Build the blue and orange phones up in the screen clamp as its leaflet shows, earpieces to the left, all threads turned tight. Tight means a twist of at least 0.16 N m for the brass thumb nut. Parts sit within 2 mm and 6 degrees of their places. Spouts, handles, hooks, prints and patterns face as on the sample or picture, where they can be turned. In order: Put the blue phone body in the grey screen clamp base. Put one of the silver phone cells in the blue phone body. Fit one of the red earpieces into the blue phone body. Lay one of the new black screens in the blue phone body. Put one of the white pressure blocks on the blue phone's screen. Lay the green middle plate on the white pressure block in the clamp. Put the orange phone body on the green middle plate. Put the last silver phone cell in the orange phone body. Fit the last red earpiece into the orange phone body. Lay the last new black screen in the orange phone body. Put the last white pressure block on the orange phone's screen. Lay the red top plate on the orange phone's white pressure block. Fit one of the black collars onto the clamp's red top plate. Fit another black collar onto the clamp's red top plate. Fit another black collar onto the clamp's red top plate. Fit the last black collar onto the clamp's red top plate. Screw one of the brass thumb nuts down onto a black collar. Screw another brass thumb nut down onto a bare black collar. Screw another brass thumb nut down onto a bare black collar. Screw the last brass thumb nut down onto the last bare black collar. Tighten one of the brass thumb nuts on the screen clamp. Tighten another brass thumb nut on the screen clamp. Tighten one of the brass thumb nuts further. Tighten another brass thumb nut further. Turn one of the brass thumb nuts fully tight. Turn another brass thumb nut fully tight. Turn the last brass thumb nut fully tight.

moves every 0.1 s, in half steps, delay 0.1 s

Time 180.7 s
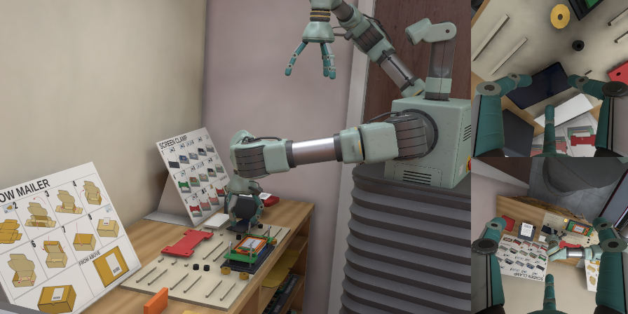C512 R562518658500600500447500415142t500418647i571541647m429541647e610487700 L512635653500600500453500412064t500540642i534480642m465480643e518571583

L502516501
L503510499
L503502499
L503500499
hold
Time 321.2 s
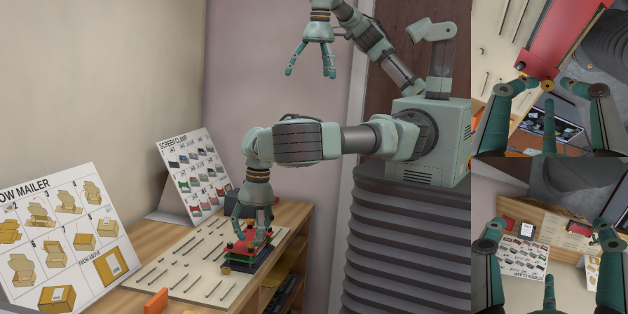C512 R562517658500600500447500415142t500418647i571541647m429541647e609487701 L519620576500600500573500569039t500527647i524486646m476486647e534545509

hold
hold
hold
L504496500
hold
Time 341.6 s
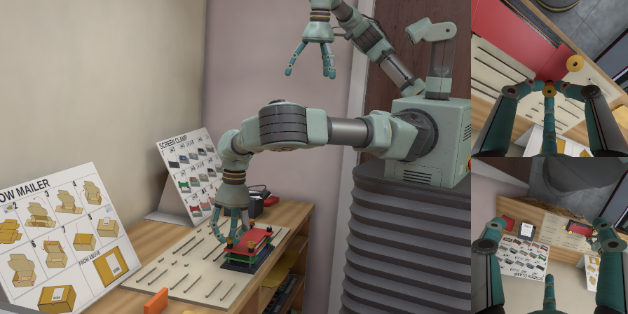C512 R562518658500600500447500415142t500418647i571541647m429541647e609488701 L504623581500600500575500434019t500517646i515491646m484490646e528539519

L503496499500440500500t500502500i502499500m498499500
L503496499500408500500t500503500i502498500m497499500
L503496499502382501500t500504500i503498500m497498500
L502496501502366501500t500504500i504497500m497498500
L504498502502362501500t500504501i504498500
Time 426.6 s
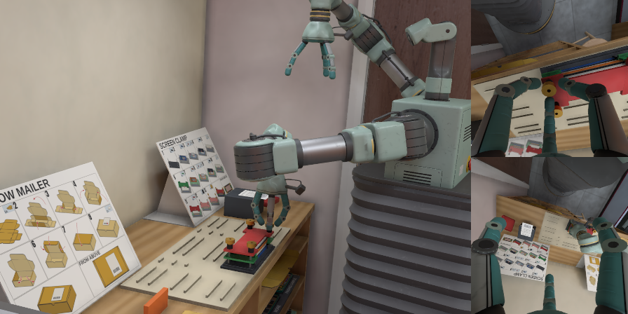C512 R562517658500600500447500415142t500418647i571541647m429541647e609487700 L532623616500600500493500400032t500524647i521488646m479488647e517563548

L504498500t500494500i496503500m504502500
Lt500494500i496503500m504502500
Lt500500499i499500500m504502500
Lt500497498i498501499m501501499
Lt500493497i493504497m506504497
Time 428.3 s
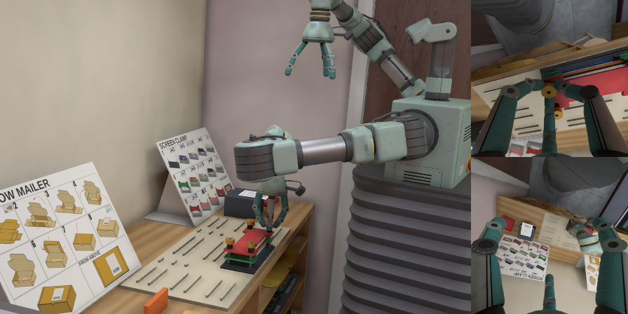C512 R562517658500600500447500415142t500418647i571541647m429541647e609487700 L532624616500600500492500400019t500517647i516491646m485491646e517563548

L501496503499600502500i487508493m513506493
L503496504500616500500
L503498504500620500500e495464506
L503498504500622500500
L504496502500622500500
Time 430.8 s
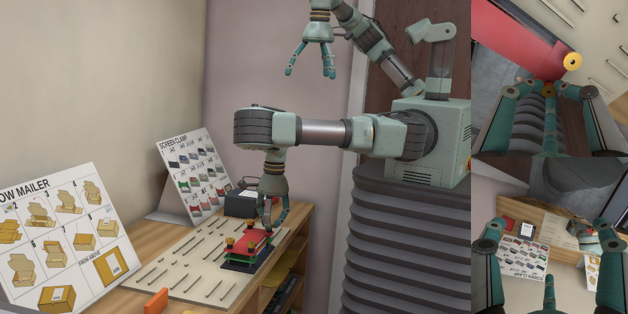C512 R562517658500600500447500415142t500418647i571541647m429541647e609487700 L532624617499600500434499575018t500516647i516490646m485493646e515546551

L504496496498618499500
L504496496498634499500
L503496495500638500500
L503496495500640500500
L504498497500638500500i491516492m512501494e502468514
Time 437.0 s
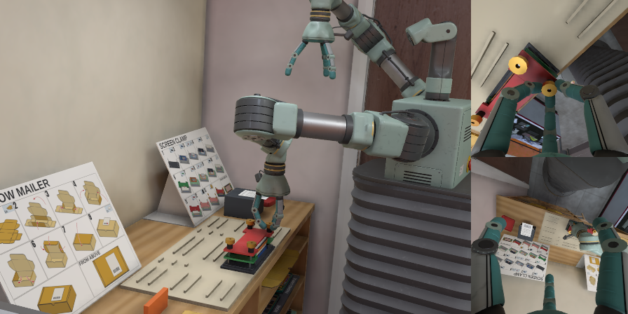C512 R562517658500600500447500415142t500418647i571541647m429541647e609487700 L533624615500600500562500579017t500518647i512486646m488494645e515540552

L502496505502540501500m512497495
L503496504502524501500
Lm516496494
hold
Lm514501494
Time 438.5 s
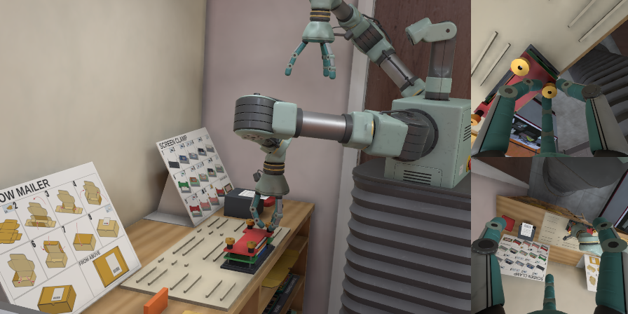C512 R562517658500600500447500415142t500418647i571541647m429541647e609487700 L532624616500600500553500585023t500519647i516489647m485487646e515540553

Lt500497498i499501499m501502499
L503498499t500491496i491506495m510505496
Lt500485493i483511490m517510491
Lt500481490i478513486m520512488
hold
L503496499500502500500
L503496499500514500500
L501496498500526500500
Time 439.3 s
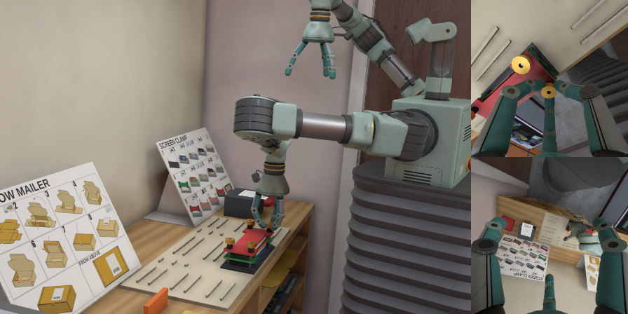C512 R562517658500600500447500415142t500418647i571541647m429541647e609487700 L532624616500600500549500587018t500517647i515491646m485492646e515540553

L502496496499536502500
L502496496499536502500
L504496497499526502500m520507489
hold
Li482515487m521505489
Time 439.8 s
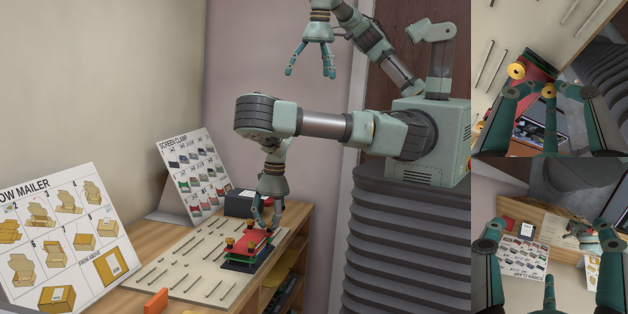C512 R562517658500600500447500415142t500418647i571541647m429541647e609487700 L532624616499600500567500575017t500517647i513489646m484495645e515539553

hold
Lt500483491i482517487m522504489
L504496497500502500500
L502496496500512500500
L502496496498522499500
L501496498498530499500
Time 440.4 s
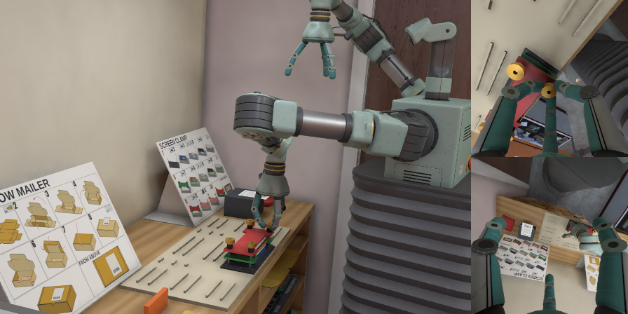C512 R562517658500600500447500415142t500418647i571541647m429541647e609487700 L532624616499600500569500572017t500516646i514489646m485494645e515539553

L501496498500532500500i483518487m522502489
L501496498500524500500
Li484520487m523500489
hold
Li484521487m524499489
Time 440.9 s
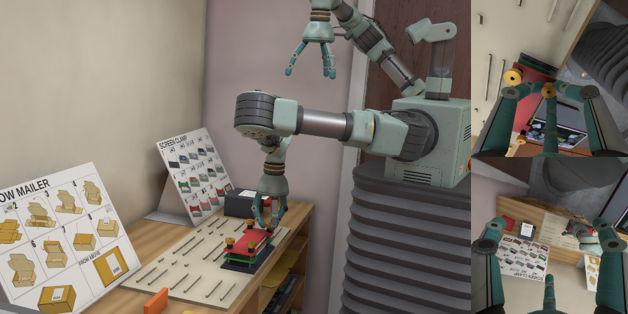C512 R562517658500600500447500415142t500418647i571541647m429541647e609487700 L532624616500600500582500558017t500516646i513488646m484496645e515538553

hold
L501496498499504502500i485522486m524498489
L501496498499514502500
L501496498500524500500
L500496500500532500500i485523486m524497489
L500496500500532500500
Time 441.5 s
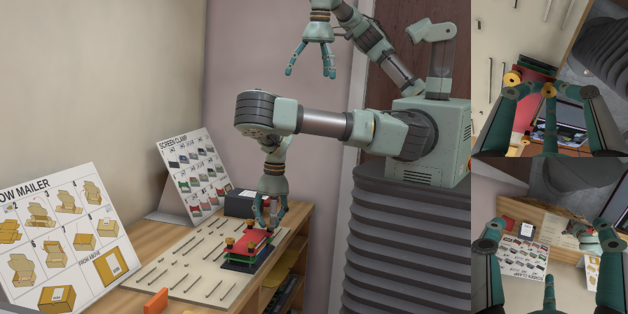C512 R562517658500600500447500415142t500418647i571541647m429541647e609487700 L532624616500600500586500550018t500516646i513488646m485495645e515537554

L500496500499524502500
Li486524486m516507491
Li488523487m504512496
L506496496500502500500m499513499
Lt500480490m498514499
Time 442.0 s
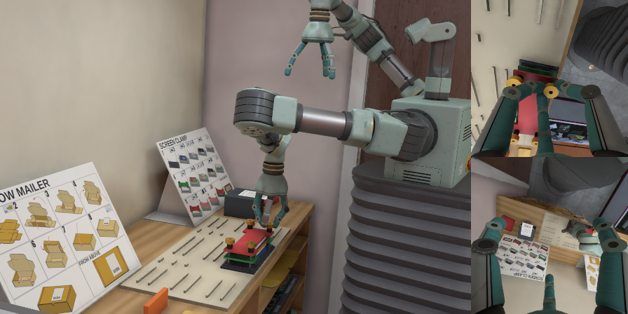C512 R561518658501600500447500415142t500418647i571541647m429541647e609487700 L532624616500600500592501539016t500518647i512491645m499485641e515536554

hold
Lt500484493i488513491m501508498
Lt500494498i497506498m500503500
Lt500501500i501500500m500499500
Lt500502500i502500500m498499500
Lt500503499i503499499m496499500
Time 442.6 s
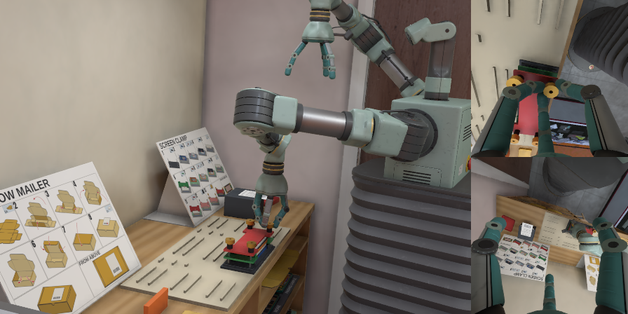C512 R562517658500600500447500415142t500418647i571541647m429541647e609487700 L532624616500600500592500539019t500520648i512490646m498484642e515536554

Lt500504499i503499499m495499500
Lt500505499i506499500m489498502
Lt500503500i507499501m487503504
Lt500501500m488504503
Lt500499500i502500501m492504502
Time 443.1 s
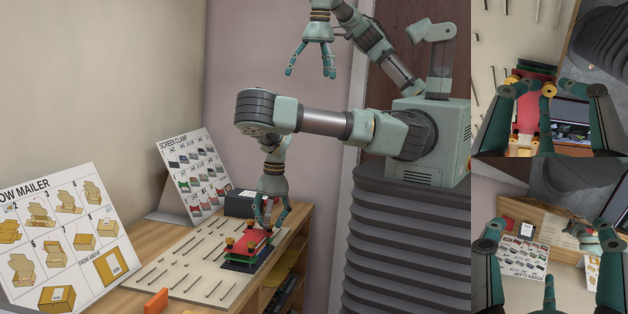C512 R562517658500600500447500415142t500418647i571541647m429541647e609487700 L532624616500600500592500539030t500526647i519488646m487483644e515536554

hold
hold
L504498502m498500501
L504498502500496500500
L504498502500494500500
L502496501500492500500
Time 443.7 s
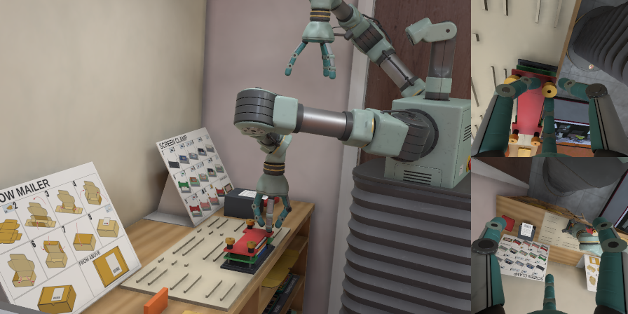C512 R562517658500600500447500415142t500418647i571541647m429541647e609487700 L532624616500600500592500539034t500525647i521487647m479487647e515536554

L502496501500492500500t500496500i496502500m504503500
Lt500495500i495503500m505503500
L504498500500496500500t500495500m505503500
Lt500495500i495503500m505503500
Lt500495500i495503500m505503500
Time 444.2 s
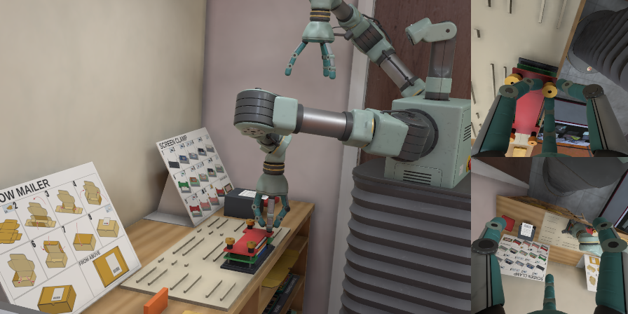C512 R562517658500600500447500415142t500418647i571541647m429541647e609487700 L532624616500600500590500544026t500521647i518489647m482489647e515537554

Lt500499500i499501500m505503500
Lt500496498i494504497m506504497
Lt500488494i484510491m515509491
Lt500484492i480512487m519511487
Li480512488m518510488
Li481512489m517510489
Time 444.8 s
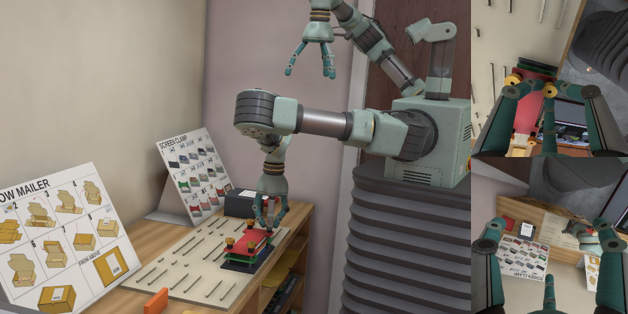C512 R561518658500600500447500415142t500418647i571541647m429541647e609487700 L532624616500600500590500544018t500518646i515491647m486492646e515537554

Lt500483492i480513488m519511488
Lt500482490i478515485m521513485
Lt500480489i476516483m524514483
L503496499499502502500i476517483
L503496499499510502500
L503496499500520500500m523514484
L503496499500532500500
L503496499500540500500
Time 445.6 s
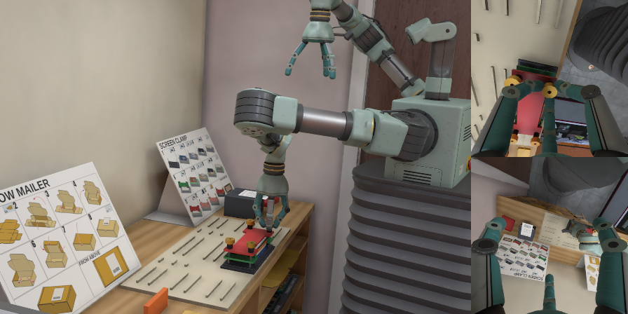C512 R562517658500600500447500415142t500418647i571541647m429541647e609487700 L532624616500600500592500539018t500517646i514490646m486492646e515536554

L504496497499538502500
L504496497500532500500i479519484m526511483
L504496497500520500500
hold
hold
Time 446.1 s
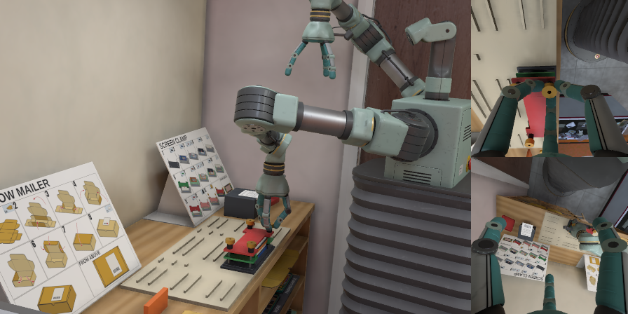C512 R562517658500600500447500415142t500418647i571541647m429541647e609487700 L532624616500600500599500515018t500517646i514490646m485495646e516535554

Lm526509484
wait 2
L503496499499508502500i478519483m526508484
L503496499499516502500
L503496499500522500500
L504496502500520500500t500482491i480519485m524505487
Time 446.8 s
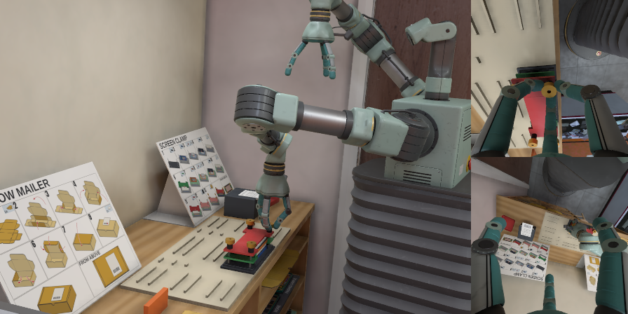C512 R562517658500600500447500415142t500418647i571541647m429541647e609487700 L532624616499600500599501510017t500517646i515490646m486495646e516535554

L504496502500514500500t500480490i478521483m526505485
hold
hold
Li478522483m527504485
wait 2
Lt500481490m528503485
L502496501500506500500e502492510
L502496501500512500500e502490510
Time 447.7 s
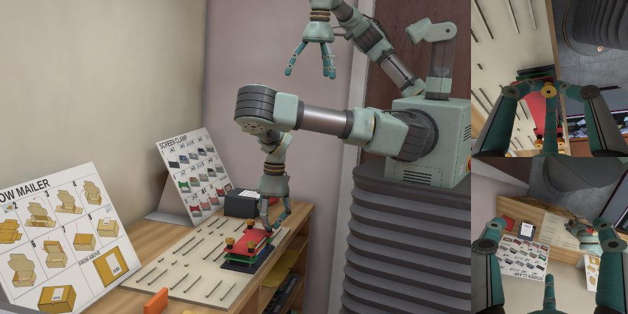C512 R562517658500600500447500415142t500418647i571541647m429541647e609487700 L532624616500600500600500501017t500516646i515490647m486495646e516534555

L501496503500520500500i479523482m528502484
L501496503499522502500
L501496503499520502500
hold
Li479524482m528500485
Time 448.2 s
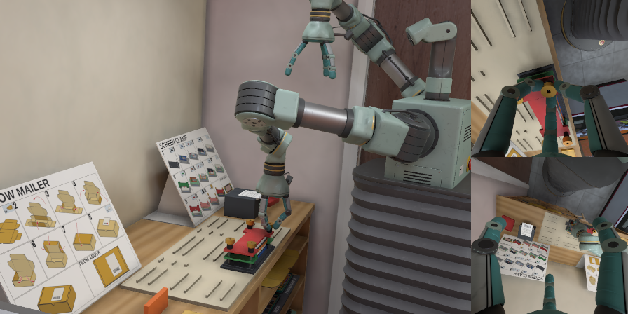C512 R562517658500600500447500415142t500418647i571541647m429541647e609487700 L532624616499600500599501489017t500516646i515490647m486495646e516532556

L503496504500502500500
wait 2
L503496504500508500500t500482490i479525482m529499485
L503496504500516500500
L502496505500520500500
L502496505500520500500m529498485
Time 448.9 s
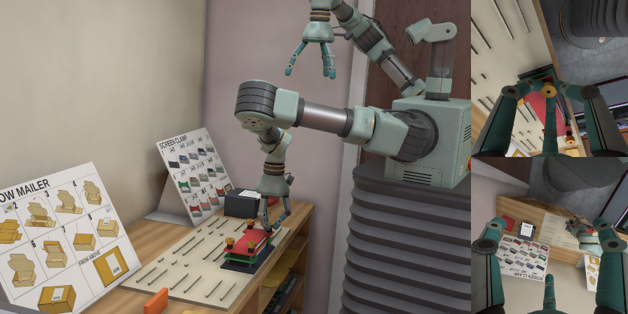C512 R562517658500600500447500415142t500418647i571541647m429541647e609487700 L532624616500600500599500484017t500516646i515490647m486495646e516532556

L502496505500514500500
hold
hold
Li480526481m529497485
hold
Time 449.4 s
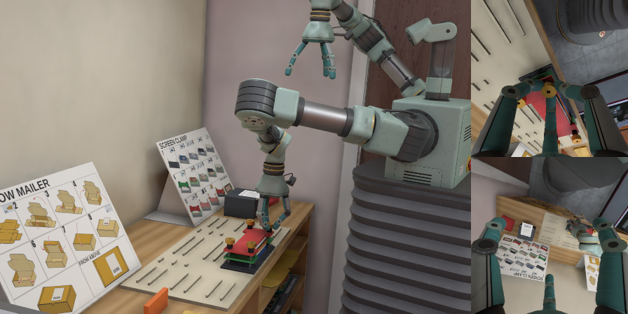C512 R562517658500600500447500415142t500418647i571541647m429541647e609487700 L532624616500600500597500476017t500516646i515490647m486495646e516531557

L503496504502504501500
L503496504502510501500
L502496505500516500500
L502496505500520500500
L502496505500520500500
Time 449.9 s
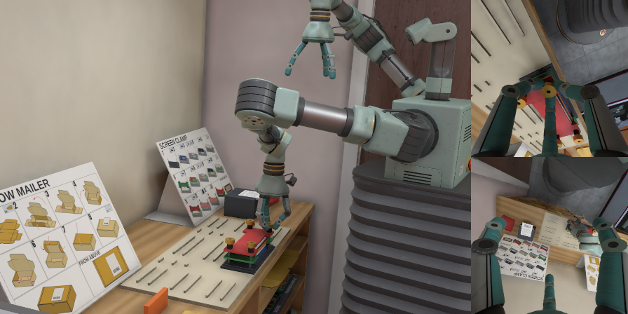C512 R562517658500600500447500415142t500418647i571541647m429541647e609487700 L532624616500600500596500472017t500516646i517492647m486494646e516531556

L502496505501516503500
hold
hold
Li478523481m529499485
hold
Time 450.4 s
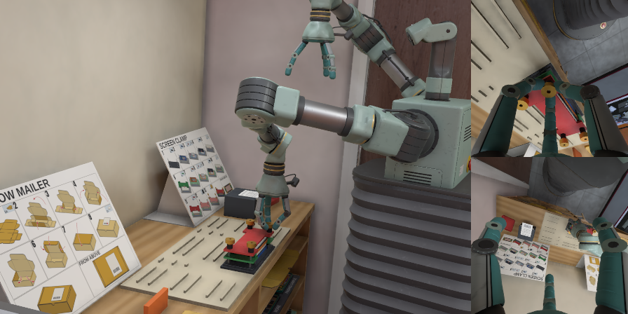C512 R562517658500600500447500415142t500418647i571541647m429541647e609487700 L532624616499600500593501464017t500516646i517492647m486494646e516531557

L504496506500504500500
L504496506500510500500
L504496506500516500500
L504496506500520500500
L504496506500520500500
L504496506502516501500
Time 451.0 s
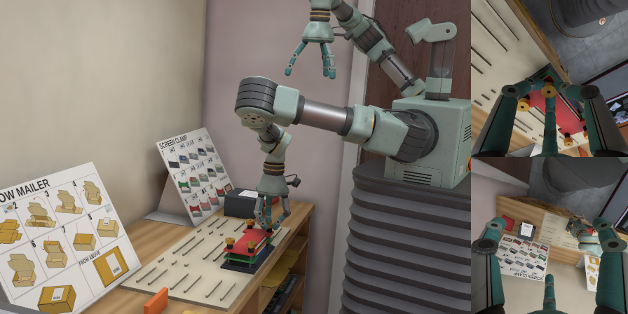C512 R561517657500600500447500415142t500418647i571541647m429541647e609487701 L532624616500600499591500458017t500516646i517492647m486494646e516530558

hold
hold
L504496506500516500500e497510496
L504496506500530500500
L504496504500540500500i477522481e497512496
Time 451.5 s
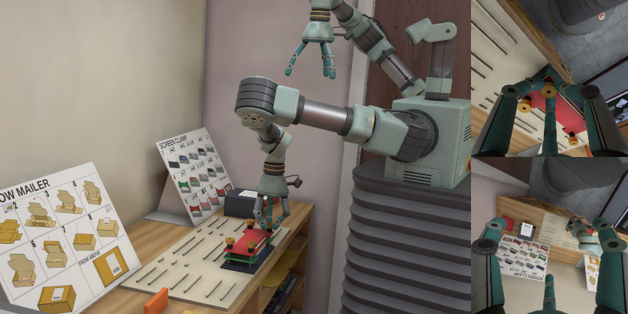C512 R562517658500600500447500415142t500418647i571541647m429541647e609487701 L532624616499600499586500449017t500516646i516492647m486494646e516530558

L504496504500540500500
L504496504500528500500
hold
hold
hold
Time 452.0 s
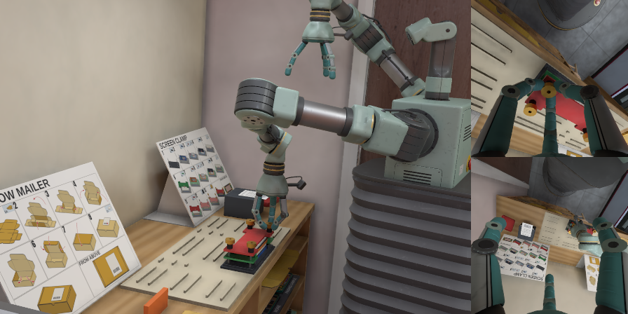C512 R562518658500600500447500415142t500418647i571541647m429541647e609487701 L532624616499600499574500433017t500516646i516491647m485494646e516531557

L504496504502516501500
L504496504500530500500
L504496504500540500500
L504496504500540500500
L505496503500530500500
hold
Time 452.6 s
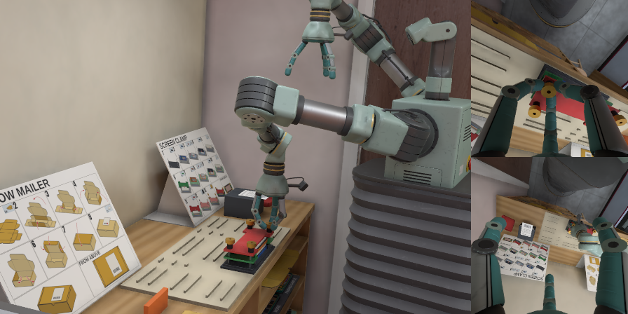C512 R562517658500600500447500415142t500418647i571541647m429541647e609487701 L532624616499600499561500420017t500516646i516490647m485495646e516530558

hold
hold
L505496503501516498500t500483491i479525481
L505496503500530500500
L505496503500540500500
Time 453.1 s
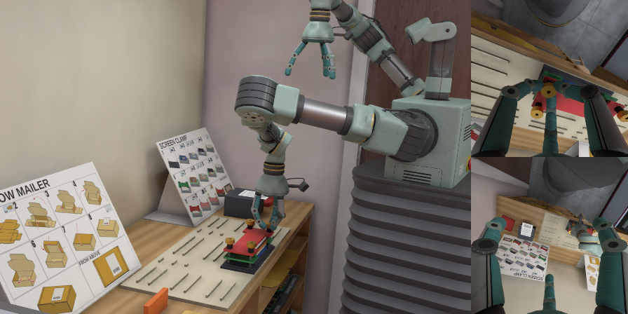C512 R562517658500600500447500415142t500418647i571541647m429541647e609487701 L532624616500600499554500416017t500516646i515490647m485495646e516530558

L505496503500540500500
L505496503500528500500i479526481m530497485
hold
L504496500500506500500t500481490i480526480m524506486
Lt500480489i482526480m504513495
